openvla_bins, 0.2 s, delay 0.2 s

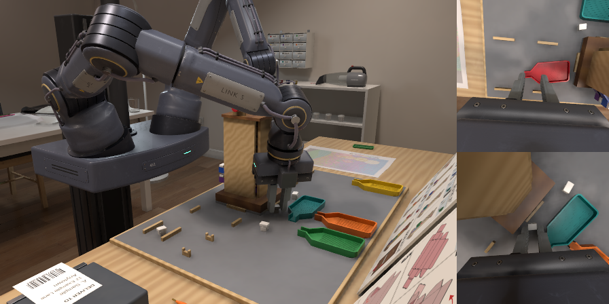R 103 112 773, -3 86 52, 99 -6 16, 16. L 121 -9 982, 18 97 15, -58 23 -78, 29. Base. Camera 354, -1 -96 -28

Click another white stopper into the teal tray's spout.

130 119 123 129 142 132 0 128 128 128 128 128 128 66 128 128 128
